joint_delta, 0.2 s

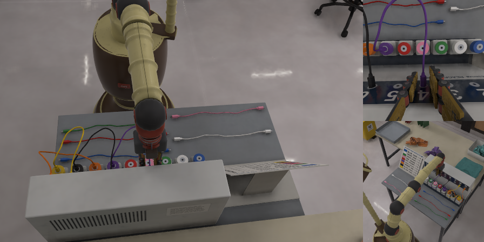R joints -17 30 46 20 0 84 2, 761 218 942, 0 0 -100, -26 97 0, 27. Torso joints 87. Base. Camera 1243 291 1904, -57 1 -82, -10 99 8

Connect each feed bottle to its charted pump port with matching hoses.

R497457505521499517518500 B500500500
